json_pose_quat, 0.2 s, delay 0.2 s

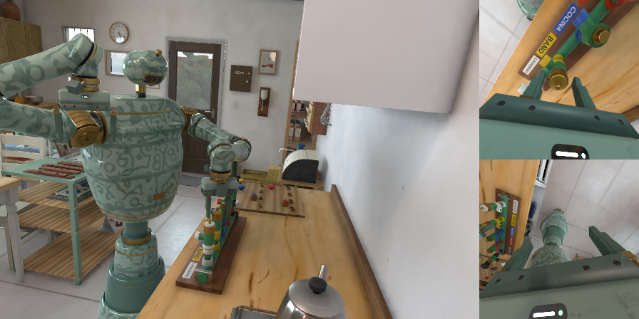R 252 -331 442, 0 0 -100, -50 -87 0, 110. L 450 -14 185, 0 1 -100, 59 81 1, 52. Base. Camera 999 -735 619, -53 80 -26, 82 57 8
{"right": {"position": [0.252, -0.331, 0.442], "rotation": [0.000, 0.967, -0.257, 0.000], "gripper": 0.110}, "left": {"position": [0.450, -0.014, 0.185], "rotation": [0.000, 0.310, 0.951, 0.004], "gripper": 0.052}, "base": [0.000, 0.000, 0.000]}

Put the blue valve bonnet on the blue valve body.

{"left": {"rotation": [0.000, -0.128, 0.992, 0.002]}}
